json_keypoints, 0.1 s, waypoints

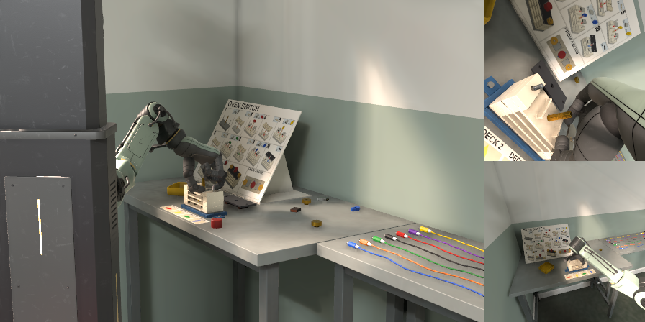R 500 -249 62, -34 -28 -90, 58 -81 4, 11, tips 22 35 129, 23 76 131, 8 53 81, -14 50 72. Base. Camera -1562 -491 545, 98 7 -19, 7 -100 0
{"arm": {"points": [540.2, -215.1, 170.2, 491.0, -236.7, 61.8, 508.9, -261.7, 63.1], "thumb": [22.3, 34.6, 129.0], "index": [23.4, 76.1, 131.0], "middle": [7.9, 53.0, 80.9], "ring": [-13.6, 50.4, 71.9]}, "base": [0.0, 0.0, 0.000]}

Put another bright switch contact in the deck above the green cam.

{"arm": {"points": [540.5, -215.0, 168.9, 490.4, -235.3, 60.5, 510.0, -262.8, 61.8], "thumb": [22.0, 32.6, 129.0], "index": [23.4, 78.3, 131.0], "middle": [7.9, 53.0, 81.1], "ring": [-13.6, 50.3, 72.2]}, "base": [0.2, 0.0, 0.001]}
